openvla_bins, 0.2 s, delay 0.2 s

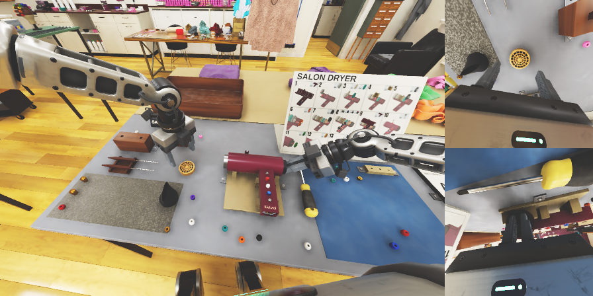R 218 67 506, -74 38 55, -14 72 -68, 10. L -131 22 487, 0 68 73, 60 -59 55, 75. Base. Head -8 47. Camera 457, 0 -68 -73

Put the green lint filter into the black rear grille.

128 128 128 128 128 128 59 128 128 128 128 128 128 173 128 128 128 128 128
